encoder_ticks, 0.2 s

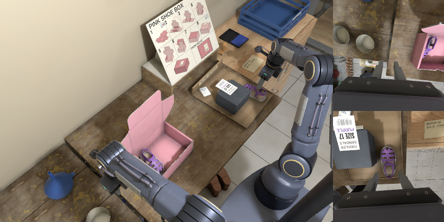R joints -5 16 -53 95 3 58 -50, 369 -497 115, 9 0 -100, 4 -100 0, 56. L joints -13 16 -18 93 -16 71 4, 447 290 171, 0 0 -100, 6 -100 0, 30. Torso joints 489. Base. Camera 81 467 1124, 40 -43 -81, -73 -68 0
1990,2228,1444,3124,2083,2704,1483,56,1899,2225,1841,3102,1867,2861,2092,30,489,0,0,2048

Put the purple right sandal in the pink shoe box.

2002,2240,1451,3131,2094,2687,1475,56,1899,2225,1841,3101,1867,2861,2092,30,489,0,0,2048
